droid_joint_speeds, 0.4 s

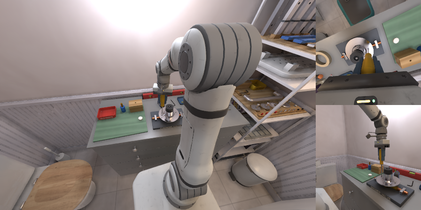R joints 6 7 116 0 57 -162, 477 -41 196, 0 0 -100, 40 92 0, 27. Torso joints 510. Base. Camera 2 127 664, 68 -20 -70, -28 -96 0

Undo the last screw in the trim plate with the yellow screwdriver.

[-0.01, 0.01, -0.01, 0.01, 0.00, 2.15, 1.00, 0.000, 0.000, 0.000, 0.000]
